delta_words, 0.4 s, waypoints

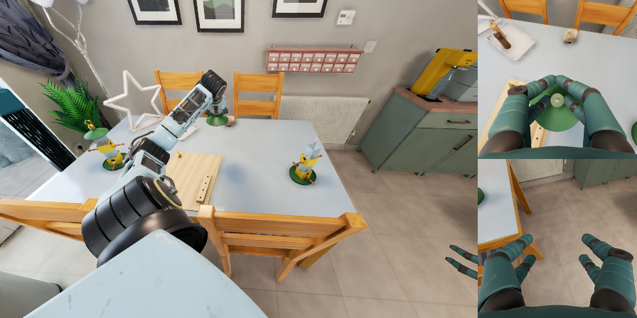R 648 506 122, 28 67 69, 93 -1 -38, 71, tips 19 -44 131, 19 44 131, -19 43 131, -19 -44 131. L -105 343 690, -10 74 67, 99 1 14, 0, tips 19 4 131, 19 -9 131, -19 -17 131, -19 17 131. Base. Head 49 43. Camera 687, 0 69 73, 100 0 0

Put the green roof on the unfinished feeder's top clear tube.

R right 0 tipaway 0 open 1t500500500i500500500m500500500r500499500 L right 153 up 62 near 32 cw 18t500497499i500504498m500506498r500494498
